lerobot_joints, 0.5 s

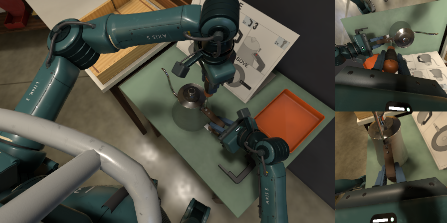R joints 9 23 -16 115 -121 73 -38, 437 -80 122, 32 72 -61, 92 -40 0, 22. L joints 96 7 -80 80 -86 102 -152, 458 -30 313, 0 1 -100, 72 70 0, 31. Torso joints 405. Base. Camera 181 -96 782, 32 26 -91, 42 -90 -11
{"right_j1.pos": 9.0, "right_j2.pos": 22.7, "right_j3.pos": -15.9, "right_j4.pos": 114.7, "right_j5.pos": -120.6, "right_j6.pos": 73.3, "right_j7.pos": -38.3, "right_grip.pos": 20, "left_j1.pos": 96.3, "left_j2.pos": 6.6, "left_j3.pos": -79.8, "left_j4.pos": 79.5, "left_j5.pos": -85.7, "left_j6.pos": 102.1, "left_j7.pos": -151.8, "left_grip.pos": 29, "t1.pos": 405.2, "forward.pos": 0.0, "left.pos": 0.0, "turn_left.pos": 0.0}

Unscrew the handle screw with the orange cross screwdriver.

{"right_j1.pos": 9.0, "right_j2.pos": 22.7, "right_j3.pos": -15.9, "right_j4.pos": 114.7, "right_j5.pos": -120.6, "right_j6.pos": 73.3, "right_j7.pos": -38.2, "right_grip.pos": 0, "left_j1.pos": 96.1, "left_j2.pos": 5.8, "left_j3.pos": -80.1, "left_j4.pos": 78.9, "left_j5.pos": -86.0, "left_j6.pos": 101.7, "left_j7.pos": -151.6, "left_grip.pos": 0, "t1.pos": 405.2, "forward.pos": -0.1, "left.pos": 0.1, "turn_left.pos": 0.0}
